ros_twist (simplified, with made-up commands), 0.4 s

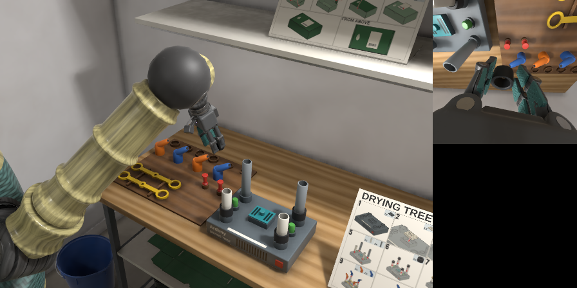R 751 -267 250, 31 -12 -94, 36 93 1, 43. Camera -210 -933 988, 70 47 -54, 56 -83 0

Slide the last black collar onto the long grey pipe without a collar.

twist: {linear: {x: -0.030, y: -0.231, z: 0.058}, angular: {x: 0.00, y: 0.00, z: 0.20}}
gripper: {position: 0.036}
